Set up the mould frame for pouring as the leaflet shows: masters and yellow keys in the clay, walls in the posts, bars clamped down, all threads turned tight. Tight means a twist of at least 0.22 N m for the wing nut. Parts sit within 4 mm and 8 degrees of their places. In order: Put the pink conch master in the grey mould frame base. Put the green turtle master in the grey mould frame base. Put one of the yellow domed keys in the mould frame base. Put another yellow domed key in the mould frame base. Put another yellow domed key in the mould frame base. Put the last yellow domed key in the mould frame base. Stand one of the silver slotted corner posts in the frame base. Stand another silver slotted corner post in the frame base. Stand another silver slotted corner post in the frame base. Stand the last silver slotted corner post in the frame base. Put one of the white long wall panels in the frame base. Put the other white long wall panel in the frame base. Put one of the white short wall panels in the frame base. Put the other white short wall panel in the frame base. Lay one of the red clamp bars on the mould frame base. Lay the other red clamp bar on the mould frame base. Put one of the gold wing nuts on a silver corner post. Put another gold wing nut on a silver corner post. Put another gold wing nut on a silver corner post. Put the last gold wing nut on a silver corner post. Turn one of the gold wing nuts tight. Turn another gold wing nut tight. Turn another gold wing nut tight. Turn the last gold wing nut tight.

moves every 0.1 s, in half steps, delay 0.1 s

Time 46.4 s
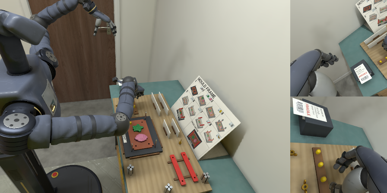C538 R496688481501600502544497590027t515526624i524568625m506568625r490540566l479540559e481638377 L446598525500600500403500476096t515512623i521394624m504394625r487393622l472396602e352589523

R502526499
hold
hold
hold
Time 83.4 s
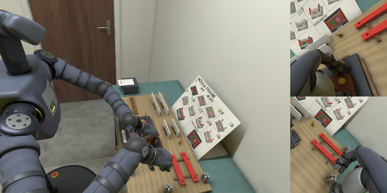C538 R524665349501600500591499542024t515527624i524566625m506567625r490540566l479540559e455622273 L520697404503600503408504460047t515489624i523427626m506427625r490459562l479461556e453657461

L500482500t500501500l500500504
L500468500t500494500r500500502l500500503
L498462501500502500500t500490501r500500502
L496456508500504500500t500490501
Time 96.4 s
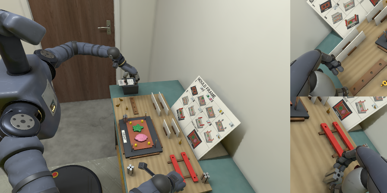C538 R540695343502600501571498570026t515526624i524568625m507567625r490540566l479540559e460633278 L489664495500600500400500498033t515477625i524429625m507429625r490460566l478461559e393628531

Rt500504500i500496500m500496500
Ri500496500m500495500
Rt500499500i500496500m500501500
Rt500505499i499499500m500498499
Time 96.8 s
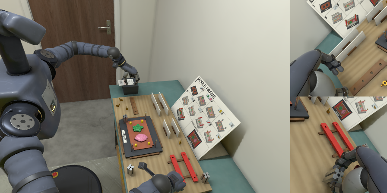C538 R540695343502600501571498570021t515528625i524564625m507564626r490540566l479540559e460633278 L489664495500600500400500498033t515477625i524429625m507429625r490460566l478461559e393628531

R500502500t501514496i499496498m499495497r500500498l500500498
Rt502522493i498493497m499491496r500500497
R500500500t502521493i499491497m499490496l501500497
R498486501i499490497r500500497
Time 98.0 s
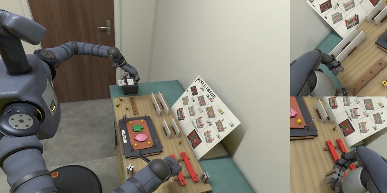C538 R531679354502600501554498584018t516530624i524564625m506564625r490541558l479541553e461628278 L489664495500600500400500498033t515477625i524429625m507429625r490460566l478461559e393627532

R432486579500452500500
R432488579501452502500
R431486578500452503500t501519494r500501499
R432486576500452500500
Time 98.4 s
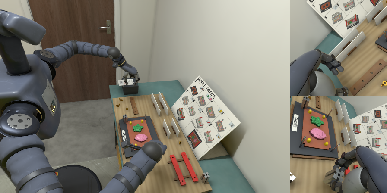C538 R516675371502600502522498598018t515530624i524564625m506564625r490541557l478542551e467630283 L489664495500600500400500498033t515477625i524429625m507429625r490460566l478461559e393627532

R434488578500454500500
R437492573500456500500
R445496564500462500500e535502543
R459504546501472502500e525502533
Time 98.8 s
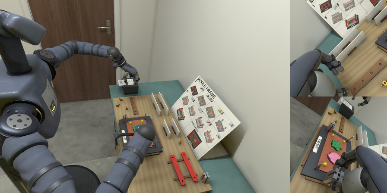C538 R502673387502600502487498599019t515530624i524564625m506564625r490542556l478542551e474633293 L489665495500600500400500498033t515477625i524429625m507429625r490460566l478461559e393627532

R475512527501482502500
R488512511
hold
hold
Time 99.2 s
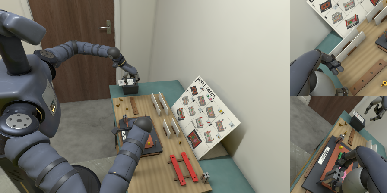C538 R498674392501600502477498597019t515530624i524564625m506564625r490542556l478542551e476634296 L489664495500600500400500498033t515477625i524429625m507429625r490460566l478461559e393627532

hold
hold
R500506500
R499512498500502500500
R497512500
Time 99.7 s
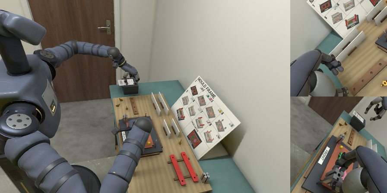C538 R498675392501600503477498597019t515530624i524564625m506564625r490542556l478542551e476634295 L489664495500600500400500498033t515477625i524429625m507429625r490460566l478461559e393627532

R497510500
R500510500
R500510500
R500508500
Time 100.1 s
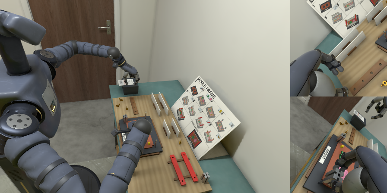C538 R497677392501600503478498597019t515530624i524564625m506564625r490542556l478542551e476635295 L489664495500600500400500498033t515477625i524429625m507429625r490460566l478461559e393627532

hold
hold
R500504500
R500518500
R500534500
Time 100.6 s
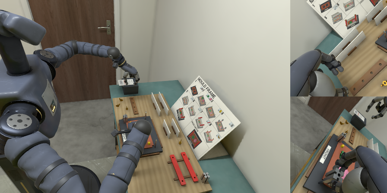C538 R498678392501600503477498597019t515530624i524564625m506564625r490542556l478542551e475636295 L489664495500600500400500498033t515477625i524429625m507429625r490460566l478461559e393627532

R500544500
R502546499
R499546498
R500542500
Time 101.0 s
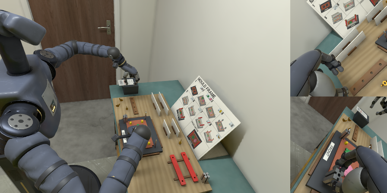C538 R498687392501600503477498597018t515530624i524563625m506564625r490542556l478542551e474640296 L489664495500600500400500498033t515477625i524429625m507429625r490460566l478461559e393627532

R500532500
R500520500
hold
hold
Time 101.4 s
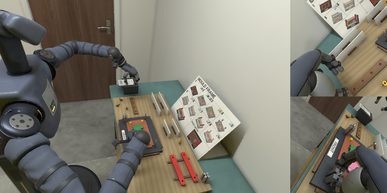C538 R498692392501600503477498597018t515530624i524563625m506564625r490542556l478542551e474642296 L489664495500600500400500498033t515477625i524429625m507429625r490460566l478461559e393627532

hold
R500506500t501515496i499493498m500493498r500501500
Rt500505499i500498500m500498500
Rt500499500i500501500m500501500r500499500
Rt500498500i500502500m500502500r500499500
Rt500497500i500503500m500503500
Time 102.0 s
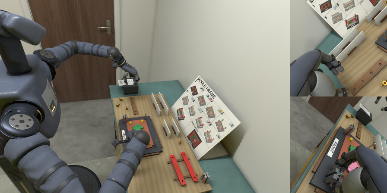C538 R497692392501600503477498597022t515528624i524565625m506565625r490542556l478542551e474642296 L488664495500600500400500498033t515477625i524429625m507429625r490460566l478461559e393627532

Rt500496500i500504500m500504500
Rt500493500i500507500m500507500r500500503l500498504
Rr500499504l500499503
Rr500499508l501498506
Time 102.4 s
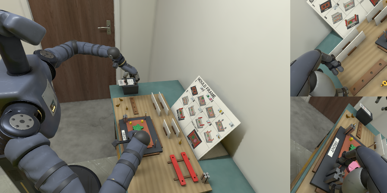C538 R497693392501600503477498597035t515522624i524571625m506572625r490541559l478540554e474642296 L489664495500600500400500498033t515477625i524429625m507429625r490460566l478461559e393627532

hold
R500498500i500501500l500500503
R499486498r500500502l500500502
R499470498l500500502
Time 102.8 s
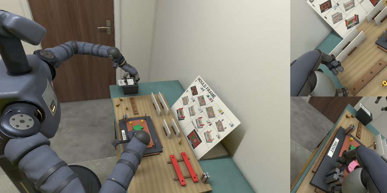C538 R497691392501600503477498597038t515520624i524573625m506573625r490540565l478540558e474641296 L489664495500600500400500498033t515477625i524429625m507429625r490460566l478461559e393627532

R500462500
R500460500r500500501
R499456496500496500500
R500452490500492500500e505472494
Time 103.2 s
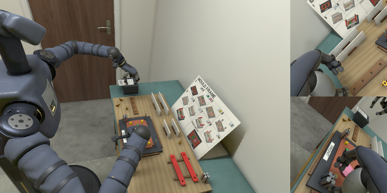C538 R497682392501600503476498597038t515520624i524573625m506573625r490540566l479539559e475638295 L489664495500600500400500498033t515477625i524429625m507429625r490460566l478461559e393627532

R502448476500482500500
R501450459500468500500
R501468439498454501500
R502488426498442501500
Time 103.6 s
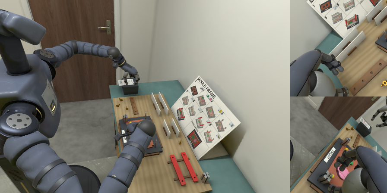C538 R497672383501600502455498589038t515520624i524573625m506573625r490540566l479539559e474633293 L489664495500600500400500498033t515477625i524429625m507429625r490460566l478461559e393627532

R502506420498436501500
R502522420498438501500
R503548435498450501500
R502570453497464500500
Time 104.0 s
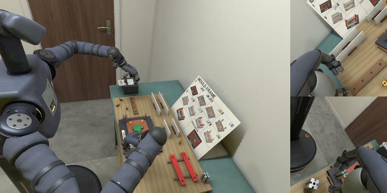C538 R498676367499600502422498563038t515520624i524573625m506573625r490540566l479539559e473634291 L489664495500600500400500498033t515477625i524429625m507429625r490460566l478461559e393627532

R499570476497480500500e500510503
R498550491498492501500e501508504
R500526497
hold
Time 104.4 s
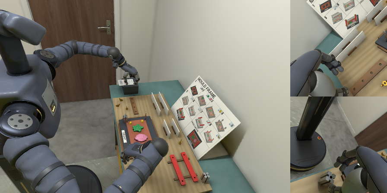C538 R498686364499600501417498555038t515520624i524573625m506573625r490540566l479539559e473636292 L489664495500600500400500498033t515477625i524429625m507429625r490460566l478461559e393627532

hold
hold
R498520504t501502500m500499500
R495538506t501509499i499497500m500496499r500500498l500500499
R496544505t500503500i500499500m500499500r500500499l501500500
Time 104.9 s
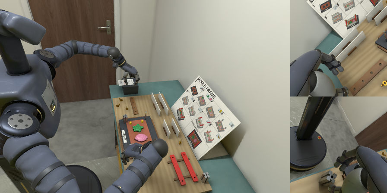C538 R498689364499600501417498555037t515521624i524573625m506572625r490540566l479539559e473638293 L489664495500600500400500498033t515477625i524429625m507429625r490460566l478461559e393627532

R498540501t501509498i499495499m500495499r500500498l500500499
R500524500t500497501i500500501m500501501r500500501l500500501
Ri500500501
hold
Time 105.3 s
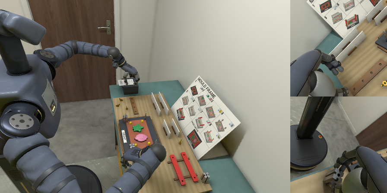C538 R497695365499600501417498555029t516526624i523570625m506570625r490540565l479539559e472640293 L489664495500600500400500498033t515477625i524429625m507429625r490460566l478461559e393627532

hold
Rt500505500i500495500m500495500
Rt500506500i500494500
Rt500506500i500494500m500494500
Rt500505500i500493500m500495500
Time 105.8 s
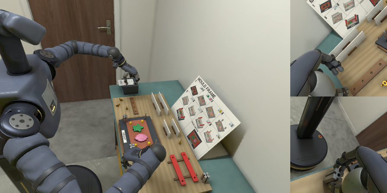C538 R497695365499600501417498555024t515528625i523566626m506567625r490540566l478539560e472640293 L489664495500600500400500498033t515477625i524429625m507429625r490460566l478461559e393627532

Rt499500500i500493500m500495500
Rt500504499i500497499m500498499
Rt501514496i499495498m500495498r500500498l500500498
Rt503523492i499493496m500493496r500500497l501500497
